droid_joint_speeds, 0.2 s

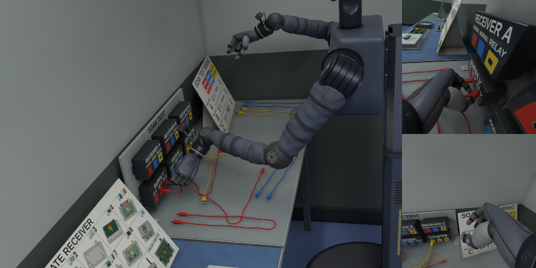R joints 35 74 -19 128 54 -59 83, 536 -277 384, 41 52 -75, 89 -40 21, 13, tips 15 27 124, 15 66 126, 6 44 74, -10 40 66, -21 39 60. L joints 35 3 -29 65 -33 -82 136, 689 225 63, 67 4 -74, 9 -100 3, 0, tips 16 -36 124, 16 -57 125, 7 -45 62, -10 -43 55, -22 -41 51. Torso joints 757. Base. Camera -5 1568 953, 34 -84 -43, -94 -30 -15

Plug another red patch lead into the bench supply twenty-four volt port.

[0.02, -0.02, -0.01, -0.02, -0.01, -0.01, -0.02, 0.86, 0.000, 0.000, 0.000, 0.000, 0.000, 0.000, 0.000, 0.000, 0.000, 0.000, 0.000, 0.000, 0.000, 0.000, 0.000, 0.01, 0.00, 0.00, -0.03, 0.00, 0.02, 0.01, 1.00, -0.024, 0.111, 0.040, -0.019, -0.115, 0.050, 0.000, 0.000, 0.000, 0.000, 0.000, 0.000, 0.000, 0.000, 0.000, 0.000, 0.000, 0.000, 0.00]
